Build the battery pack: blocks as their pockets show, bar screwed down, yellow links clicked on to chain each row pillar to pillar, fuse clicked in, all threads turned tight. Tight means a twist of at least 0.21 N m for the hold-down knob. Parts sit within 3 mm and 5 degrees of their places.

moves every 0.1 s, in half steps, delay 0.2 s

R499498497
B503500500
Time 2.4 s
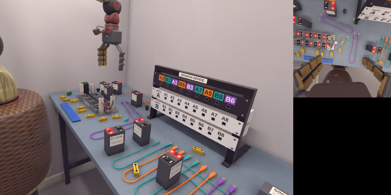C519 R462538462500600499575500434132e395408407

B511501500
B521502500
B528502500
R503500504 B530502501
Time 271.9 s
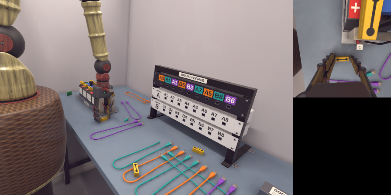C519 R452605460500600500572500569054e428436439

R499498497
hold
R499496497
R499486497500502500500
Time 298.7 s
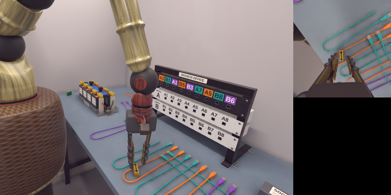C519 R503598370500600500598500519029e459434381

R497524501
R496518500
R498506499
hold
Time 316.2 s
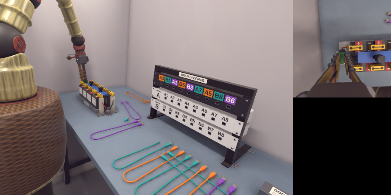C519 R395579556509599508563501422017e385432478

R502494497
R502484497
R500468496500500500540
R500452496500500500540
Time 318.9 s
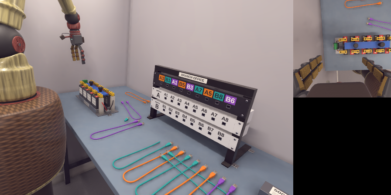C519 R393547541509599508563501423132e384413451

done
